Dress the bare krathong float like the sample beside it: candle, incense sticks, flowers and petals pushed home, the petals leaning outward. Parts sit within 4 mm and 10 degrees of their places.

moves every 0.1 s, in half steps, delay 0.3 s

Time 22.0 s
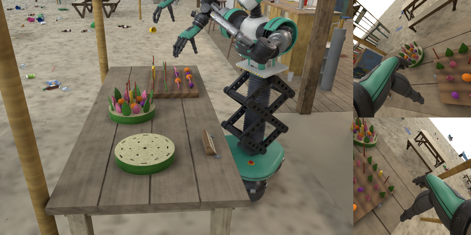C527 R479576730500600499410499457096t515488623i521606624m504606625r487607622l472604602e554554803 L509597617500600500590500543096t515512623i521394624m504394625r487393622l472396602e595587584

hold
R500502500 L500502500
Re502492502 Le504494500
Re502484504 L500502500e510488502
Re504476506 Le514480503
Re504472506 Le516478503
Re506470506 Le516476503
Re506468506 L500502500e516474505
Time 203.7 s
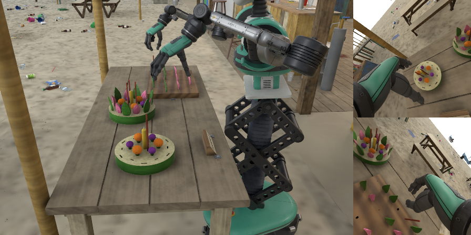C527 R467604668499600499411499455024t515528624i523566625m506566625r491540566l479539560e563587699 L493584494500600500598500519096t515512623i521394624m504394625r487393622l472396602e587557454

R489538572500490500500
R494550550500494500500
R497548526
R500538510
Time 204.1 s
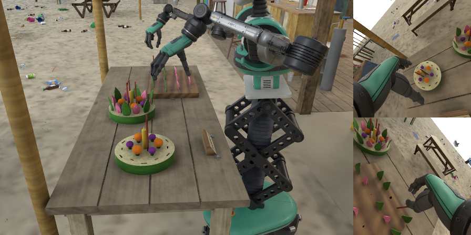C527 R465607688500600500415500448024t515528624i523566625m506566625r491540566l479539560e562586699 L493583494500600500598500519096t515512623i521394624m504394625r487393622l472396602e587557454

R500520500
R500506500
hold
hold
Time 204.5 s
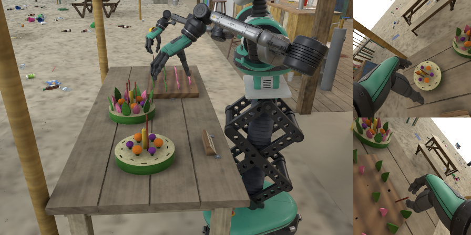C527 R464617695500600499416500446024t515528624i523566625m506566625r491540566l479539560e562588698 L493583494500600500598500519096t515512623i521394624m504394625r487393622l472396602e587557454

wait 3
R500498504
R498500508
R498506506
R500516502
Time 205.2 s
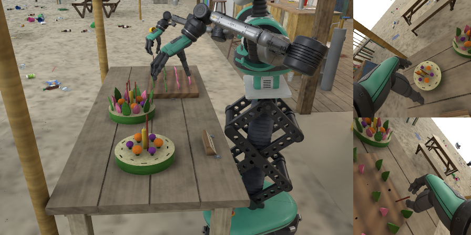C527 R464618695500600500416500446024t515528624i523566625m506566625r491540566l479539560e562588698 L493583494500600500598500519096t515512623i521394624m504394625r487393622l472396602e587557454

R500524500
R500530500
R500528498
R500522498
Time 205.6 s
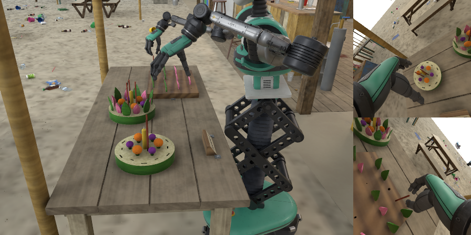C527 R464619696500600500416500446024t515528624i523566625m506566625r491540566l479539560e562589698 L493583494500600500598500519096t515512623i521394624m504394625r487393622l472396602e587557454

R500512500
hold
hold
Rt500502500i500499500m500498500
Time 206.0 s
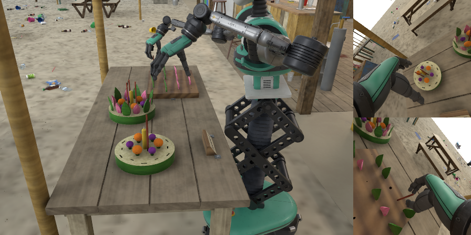C527 R464625696500600500416500446024t515528624i523566625m506566625r491540566l479539560e563591697 L493583494500600500598500519096t515512623i521394624m504394625r487393622l472396602e587557454

Rt500504500i500497500m500495500
Rt500504500
Rt500504500i500496500m500495500
Rt500503500i500496500m500495500
Rt500503500i500496500m500495500
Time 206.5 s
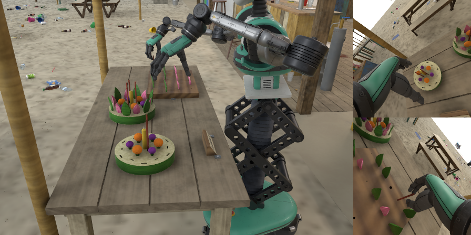C527 R464625696500600500416500446019t515530624i523565625m506563625r491540566l479539560e563591697 L493583494500600500598500519096t515512623i521394624m504394625r487393622l472396602e587557454

Rt500503500i500496500m500495500
Rt500504500i500496500m500495500
Ri500496500m500495500
Rt499504500i500496500m500496500
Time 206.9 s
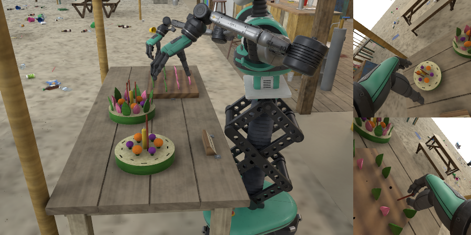C527 R464625696500600500416500446009t515534624i523560625m506557625r491540566l479539560e563591697 L493583494500600500598500519096t515512623i521394624m504394625r487393622l472396602e587557454

Rt499504500i500496500
Rt500504500i500496500
Ri500496500
Rt500501499i500500499m500498499r499500499l500500499
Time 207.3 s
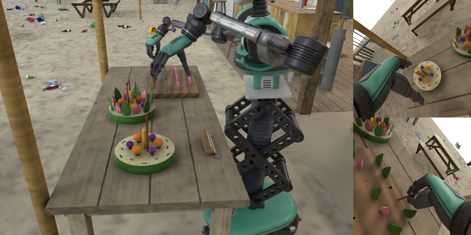C527 R464625696500600500416500446000t515538624i523555625m506551625r491540566l479539560e563591697 L493583494500600500598500519096t515512623i521394624m504394625r487393622l472396602e587557454

Rm500499499
Rt500503499i500499499m500497499r500501498l500501498
hold
hold
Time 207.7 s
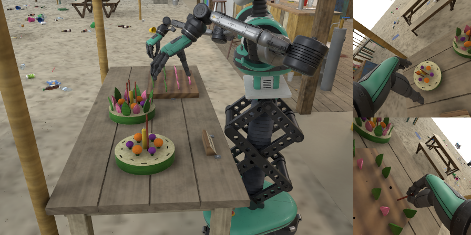C527 R464625696500600500416500446000t515539624i524553625m506550625r490540565l479539559e563591697 L493583494500600500598500519096t515512623i521394624m504394625r487393622l472396602e587557454

hold
R500488500
R500474500
R502464500
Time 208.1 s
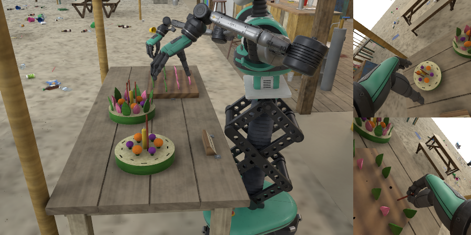C527 R464625696500600500416500446000t515541624i524553625m506548625r490541564l479540557e563591697 L493583494500600500598500519096t515512623i521394624m504394625r487393622l472396602e587557454

R502458498
R500442498
R500426496e488470504
R502412490500496498500
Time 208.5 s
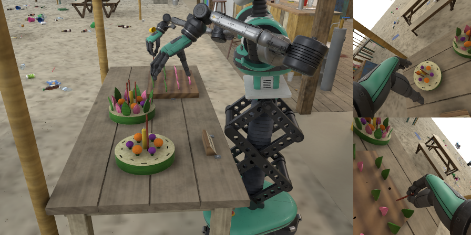C527 R464620696500600500416500446000t515541624i524553625m506548625r490541564l479540557e562590697 L493583494500600500598500519096t515512623i521394624m504394625r487393622l472396602e587557454

R503402484500494498500
R503400476500490500500
R503404466500486500500
R504410452500482500500
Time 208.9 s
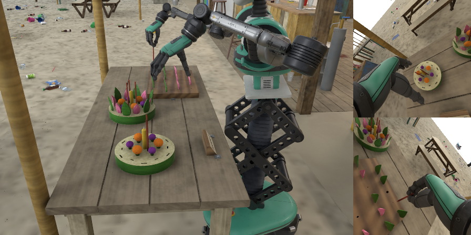C527 R464603695501600500417500444000t515541624i524553625m506548625r490541564l479540557e560584698 L493583494500600500598500519096t515512623i521394624m504394625r487393622l472396602e587557454

R504418440500478500500
R505434428500472500500
R505450422500470500500
R505468428500472500500
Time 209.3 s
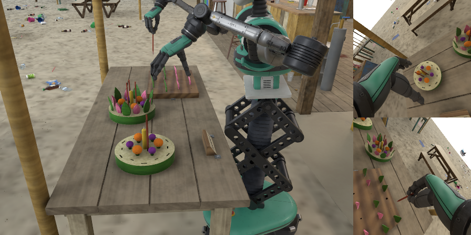C527 R465583686500600500424500435000t515541624i524553625m506548625r490541564l479540557e553577695 L493583494500600500598500519096t515512623i521394624m504394625r487393622l472396602e587557454

R506482440500476500500
R503494466
R500498488
hold
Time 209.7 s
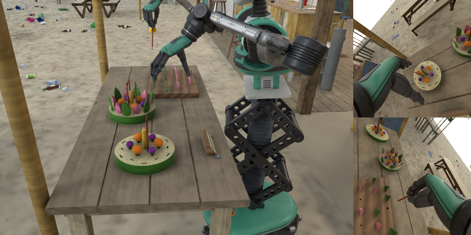C527 R465574671500600500439500421000t515541624i524553625m506548625r490541564l479540557e546573690 L493584494500600500598500519096t515512623i521394624m504394625r487393622l472396602e587557454

hold
hold
B500505505
B500513513
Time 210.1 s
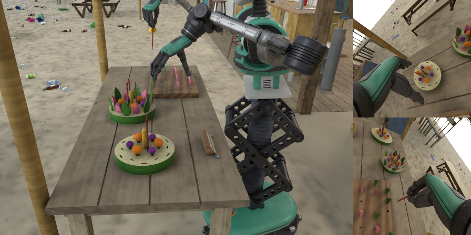C527 R466574668500600500441500419000t515541624i524553625m506548625r490541564l479540557e545573689 L493583494500600500598500519096t515512623i521394624m504394625r487393622l472396602e587557454

B500522524
B500531533
R500498490502498500500 B500540541
R500498492 B499547548
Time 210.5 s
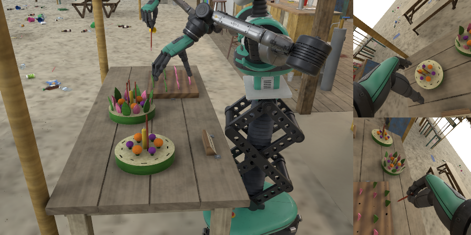C527 R463574663500600499443499418000t515541624i524553625m506548625r490541564l479540557e543573686 L495583490500600499598500521096t515512623i521394624m504394625r487393622l472396602e589557452

B499551554
B498555558
B498558561
B498559563
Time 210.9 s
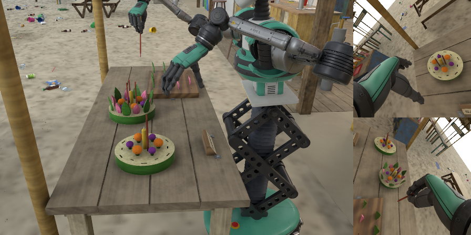C527 R451574626500600500455500411000t515541624i524553625m506548625r490541564l479540557e528573663 L505584459500600500594500534096t515512623i521394624m504394625r487393622l472396602e601557436

B498558562
B498556560
B499553556
B499548550
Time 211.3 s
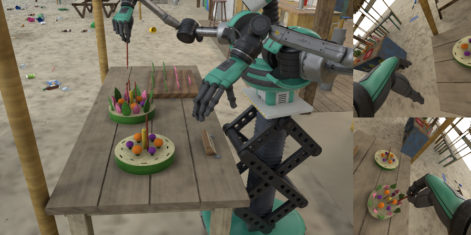C527 R442574574500600500472500404000t515541624i524553625m506548625r490541564l479540557e512573626 L526584420500600500587500550096t515512623i521394624m504394625r487393622l472396602e625557415

B499542543
B500534536
B500525528
B500516518
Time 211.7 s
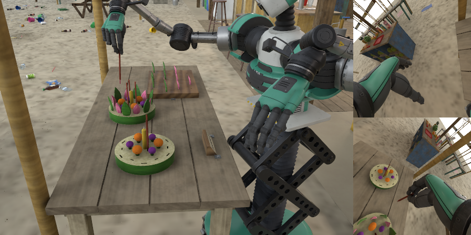C527 R443574528500600500488500401000t515541624i524553625m506548625r490541564l479540557e503573588 L550584388500600500578500563096t515512623i521394624m504394625r487393622l472396602e649557400

B500507508
hold
hold
hold
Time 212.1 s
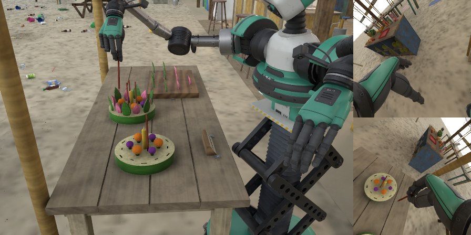C527 R446573507500600501495501400000t515541624i524553625m506548625r490541564l479540557e501573569 L563584376500600500573500569096t515512623i521394624m504394625r487393622l472396602e663557393

hold
hold
R515498479500492500500
R530500457500482500500
